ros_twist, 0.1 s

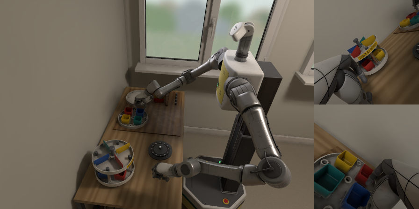R 674 -182 95, 1 0 -100, 100 -1 1, 35, tips 13 14 134, 16 84 136, 7 47 80, -11 43 71. L 440 477 151, 20 -5 -98, -94 27 -21, 12, tips 16 -31 122, 18 -72 124, 7 -47 80, -11 -43 71. Base. Camera 394 1145 1129, 9 -80 -59, -99 -12 2

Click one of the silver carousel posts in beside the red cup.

right_twist: {linear: {x: -0.143, y: -0.121, z: 0.085}, angular: {x: 0.03, y: 0.03, z: 0.00}}
right_gripper: {position: 0.023}
right_thumb: {thumb_x: 0.000, thumb_y: 0.021, thumb_z: 0.000}
right_index: {index_x: 0.000, index_y: -0.009, index_z: 0.000}
right_middle: {middle_x: 0.000, middle_y: 0.000, middle_z: 0.000}
right_ring: {ring_x: 0.000, ring_y: 0.000, ring_z: 0.000}
left_twist: {linear: {x: 0.000, y: 0.000, z: 0.000}, angular: {x: 0.00, y: 0.00, z: 0.00}}
left_gripper: {position: 0.012}
left_thumb: {thumb_x: 0.000, thumb_y: 0.000, thumb_z: 0.000}
left_index: {index_x: 0.000, index_y: 0.000, index_z: 0.000}
left_middle: {middle_x: 0.000, middle_y: 0.000, middle_z: 0.000}
left_ring: {ring_x: 0.000, ring_y: 0.000, ring_z: 0.000}
cmd_vel: {linear: {x: 0.000, y: 0.000}, angular: {z: 0.00}}
